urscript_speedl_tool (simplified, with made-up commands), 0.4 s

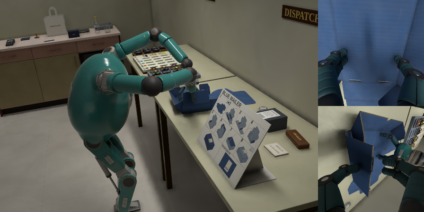R 126 741 1778, 6 75 66, -21 -64 74, 46, tips 0 -32 129, 12 31 130, -12 31 131. L 129 860 1960, 2 99 -10, -99 1 -12, 110, tips 0 64 145, 12 -63 147, -12 -64 147. Base. Camera 879, -4 41 91, 100 9 0

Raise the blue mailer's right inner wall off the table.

right: speedl(in_tool([0.001, 0.133, 0.126, 0.21, -0.01, 0.00]), a=5)
right: rq_move(164)
right: set_thumb([0.000, 0.000, 0.000])
right: set_index([0.000, 0.000, 0.000])
right: set_middle([0.000, 0.000, 0.000])
left: speedl(in_tool([0.001, 0.000, 0.000, 0.00, 0.01, 0.01]), a=5)
left: rq_move(64)
left: set_thumb([0.000, 0.000, 0.000])
left: set_index([0.000, 0.000, 0.000])
left: set_middle([0.000, 0.000, 0.000])
set_base([0.000, 0.000, 0.000])
